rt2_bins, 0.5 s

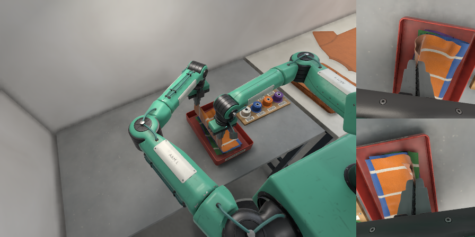R 448 57 185, 0 2 -100, -1 100 2, 2. L 673 55 187, 0 1 -100, 0 -100 -1, 2. Base. Camera 87 360 957, 56 -18 -80, -42 -90 -9

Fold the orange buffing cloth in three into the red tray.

0 128 127 128 128 128 128 252 128 127 128 128 128 128 252 128 128 128
